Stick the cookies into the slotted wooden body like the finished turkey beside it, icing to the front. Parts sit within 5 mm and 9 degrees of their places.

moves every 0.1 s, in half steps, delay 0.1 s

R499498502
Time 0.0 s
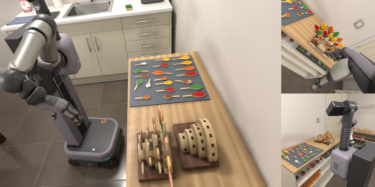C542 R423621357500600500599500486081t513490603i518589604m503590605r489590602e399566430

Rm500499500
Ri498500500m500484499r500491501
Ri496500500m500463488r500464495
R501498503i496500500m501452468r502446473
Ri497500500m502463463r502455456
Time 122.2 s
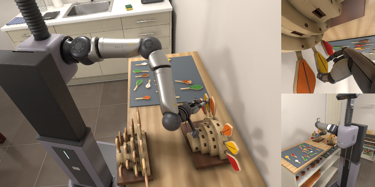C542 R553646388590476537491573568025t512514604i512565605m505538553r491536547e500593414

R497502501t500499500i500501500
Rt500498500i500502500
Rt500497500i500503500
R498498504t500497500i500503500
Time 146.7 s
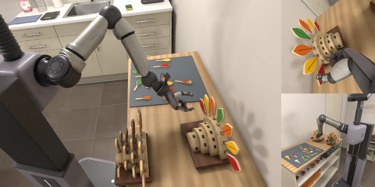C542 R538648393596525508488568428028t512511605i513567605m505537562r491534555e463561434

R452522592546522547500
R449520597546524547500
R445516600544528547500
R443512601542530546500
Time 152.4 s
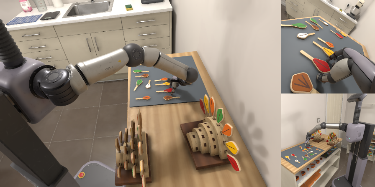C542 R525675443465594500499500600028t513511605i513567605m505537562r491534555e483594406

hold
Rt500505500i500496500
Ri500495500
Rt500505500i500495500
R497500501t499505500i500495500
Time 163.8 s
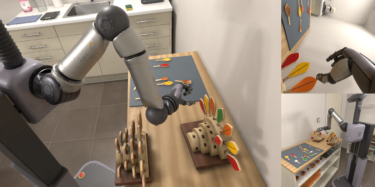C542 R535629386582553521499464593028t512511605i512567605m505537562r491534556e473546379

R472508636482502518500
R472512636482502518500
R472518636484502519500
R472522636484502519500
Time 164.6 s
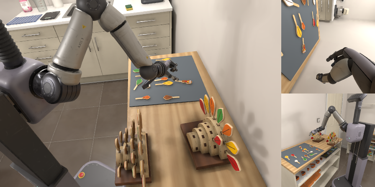C542 R527636429569572507507484599028t512511605i512567605m505537562r491534556e457545404

R474570614479502523500
R476580602480502521500
R480588580485502517500
R486586555490502511500
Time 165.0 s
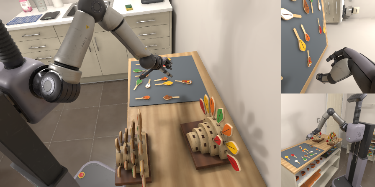C542 R523648447560580497509497600028t512511605i512567605m505537562r491534556e456553414

R488576532
R492560516
R495536506
R497518501
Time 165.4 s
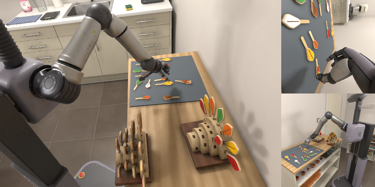C542 R521660452557582494510500599028t512511605i512567605m505537562r491534556e457561420

hold
hold
hold
hold
hold
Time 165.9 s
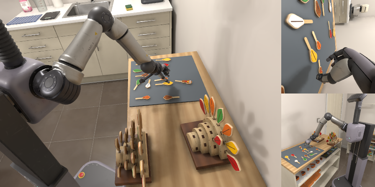C542 R521662452557582494510500599028t512511605i512567605m505537562r491534556e457562420

R496496498
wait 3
R498498499
hold
hold
B500503505
B501511518
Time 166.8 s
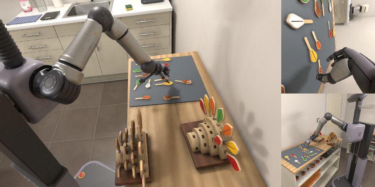C542 R521661453557582495510500600028t512511605i512567605m505537562r491534556e457562420

B502522536
R491496504 B503532551
B503538560
B503539562
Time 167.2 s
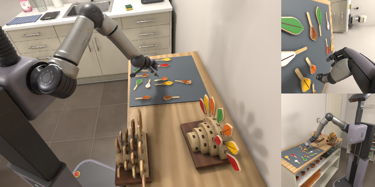C542 R498661477558582502496500600028t512511605i512567605m505537562r491534556e439562437

B502534556
B502526543
B501515524
hold
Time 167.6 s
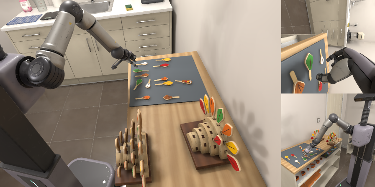C542 R473661498557582509484500599028t512511605i512567605m505537562r491534556e421562450

hold
hold
hold
hold
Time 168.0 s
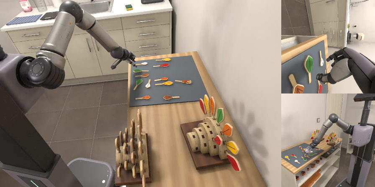C542 R475662497557582510484500599028t512511605i512567605m505537562r491534556e421562449

hold
hold
hold
R502534501
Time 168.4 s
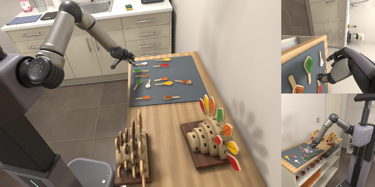C542 R474661497557582510484500599028t512511605i512567605m505537562r491534556e421562449

R504566502
R502576501
R502562501
R498538499
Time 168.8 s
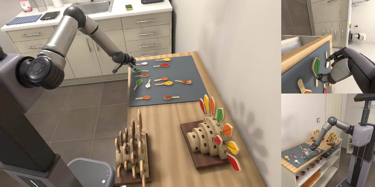C542 R475672498557582509484500599028t512511605i512567605m505537562r491534556e423571453

R496522498
R496512498
R498506499
hold
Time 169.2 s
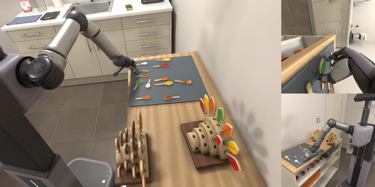C542 R475675498557582510483500599028t512511605i512567605m505537562r491534556e423574454

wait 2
Rt500505500i500495500
hold
Rt500505500i500495500
Rt501505500i501494500
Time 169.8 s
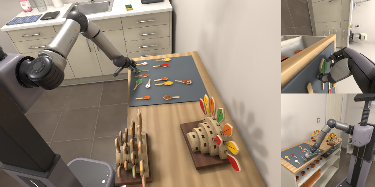C542 R475675498557582510484500599023t512514605i512564606m505537562r491534556e423574454

Rt501504500i501494500
Rt501500500i501498500
Rt501504499i501495499r500500499
Rt501509498i501491498m500500498r500500497
Rt501513497i501488497m500500497
Rt501510498i501490498
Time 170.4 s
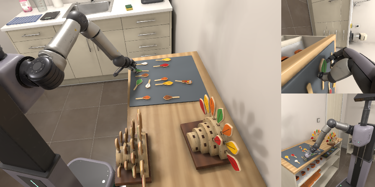C542 R475675498557582510484500599019t513517604i513561605m506537561r491534554e423574454

Rt500505499i500494499m500500497r500500498
Rt500504499i500496499m500500497r500500498
Rr500500498
Rm500500498r500501498
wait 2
R498492499
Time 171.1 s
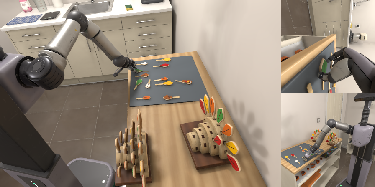C542 R475675498557582510484500599020t512516604i512561605m506537556r491535550e423574454

R498486499
R498474499
R496464498
R496452498
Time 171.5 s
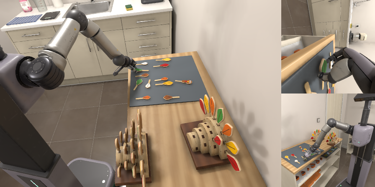C542 R475672498557582510484500599020t512516604i512561605m506537556r491535550e423571453

R498446495498500499500
R504448475493492496500
R512454450484484492500
R518460424471472486500
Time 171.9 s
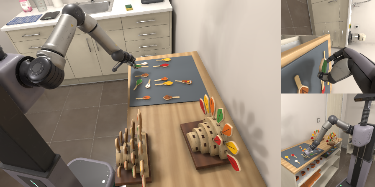C542 R476664495558581509480504598020t512516604i512561605m506537556r491535550e423564450

R522464408464462482500
R526466395459456479500
R528468386457454478500t500505500
R532468379458456477500i501494500
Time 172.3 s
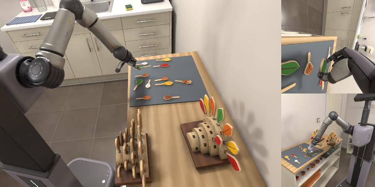C542 R481659479565576506461526588020t512516604i512561605m506537556r491535550e426555443

R534466374458456477500
R536468370460458478500t500507499i501493499
R537468369461460480500t500508499i501492498m500501499r500500499
R538470367462462481500t500510498i501491498m500501498r500501498
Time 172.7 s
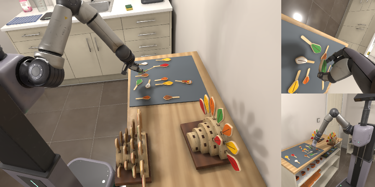C542 R487653458572569506447550568020t512516604i513560605m506537556r491535550e427549437

R538470367462464481500t501511498i501491498
R538472367464464482500t501512498i501490498m500500498r500501498
R539472369466466483500
R540472368466466483500
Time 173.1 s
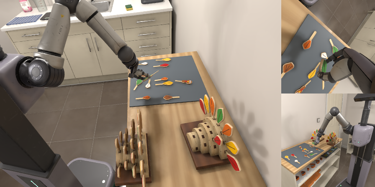C542 R494649437577563509441567545019t512517604i512560605m506538553r491536547e429547434

R541472369467466481500
R542474367467466481500t501507499i501493499
R541476369469466482500t501504499i501496499r500500501
R542478367468468484500t501506499i501495499m500500501
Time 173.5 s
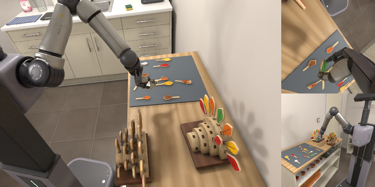C542 R501645416581557514442579520020t512517604i513560605m506538553r491536547e433547431

R544478368468468484500t501507499i501493499
R546478369466468483500t501506499i501494499e551508461
R546480369467466481500t501505499m500500501r500499501e555510454
R549480368467466481500t501506499e557512448
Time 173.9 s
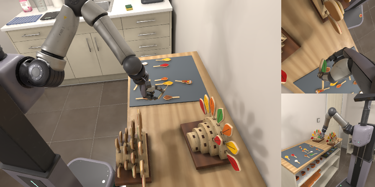C542 R509641395583552519448585495020t512516604i513560605m506538554r491536548e441548426

R549482368467466481500t500505499i500495499e559518445
R552484370466466483500t500506499e561522441
R552486370464464482500t500507499i500493499
R554490370464464482500t501509499i501492498m500500499r500500499
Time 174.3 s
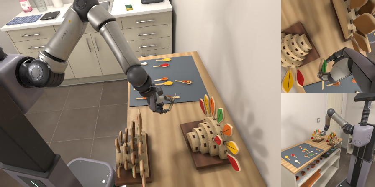C542 R517639374583548526459586470020t512516604i513561605m506538555r491535549e451551416

R556492371463462479500t501510499i501491498r500501499
R559494373462460478500t501511499i501490498
R561498374460458478500t501511498i501489498m500500499r500501499
R565502376458456477500
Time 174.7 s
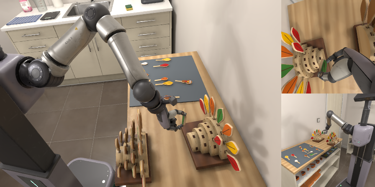C542 R527638353582545535478581446019t512517605i512560605m506538554r491536548e460558405

R569508380458456477500e549570411
R575516386460458478500e545582406
R580526395465464480500e540594403
R582536413474474485500e531598412
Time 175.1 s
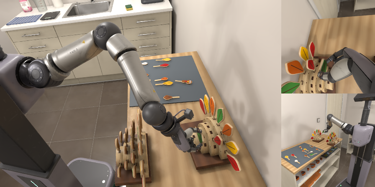C542 R539640334578545544502568427019t512517604i512560605m506538553r491536547e468571390

R577544436485484490500
R567546464
R553544484
R539536497
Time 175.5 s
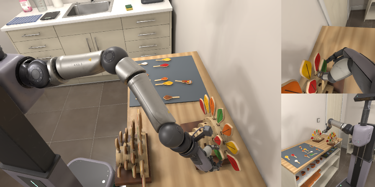C542 R550648326576545547510563423019t512517604i512560605m506538553r491536547e471584379

R527526505t500509498i501491498
R515514505t500505499i501494499
Rt500504499i501495499m500500501r500499501
Rm500500502r500499502
